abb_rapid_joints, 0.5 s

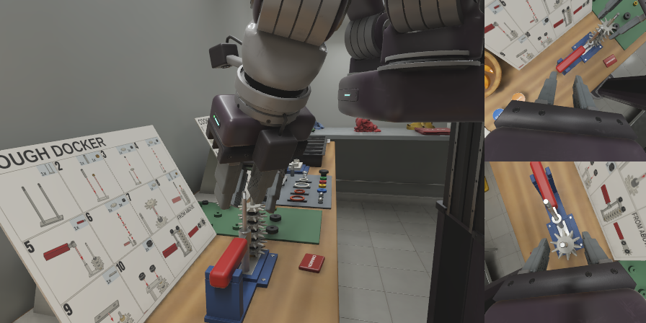R joints -40 30 58 87 144 28 5, 327 116 122, 17 50 -85, 95 -31 1, 64. L joints 54 7 66 86 46 44 29, 311 346 214, 30 -44 -84, -83 -55 -1, 33. Torso joints 887. Base. Camera 246 719 326, 16 -97 -19, -99 -16 -2
T_ROB_R: MoveAbsJ [-39.9,29.7,58.5,86.7,143.9,28.0,4.8], vmax, fine, tool0;
T_ROB_R: g_MoveTo 63.9;
T_ROB_L: MoveAbsJ [54.3,7.0,65.6,85.7,46.3,44.3,29.1], vmax, fine, tool0;
T_ROB_L: g_MoveTo 33.2;
Set_torso [886.9];
Set_base [0.0,0.0,0.0];

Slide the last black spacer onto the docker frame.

T_ROB_R: MoveAbsJ [-34.2,21.6,60.2,95.6,139.5,29.6,3.0], vmax, fine, tool0;
T_ROB_L: MoveAbsJ [52.3,5.8,66.8,86.8,48.4,43.0,28.7], vmax, fine, tool0;
Set_base [0.0,-0.1,0.0];
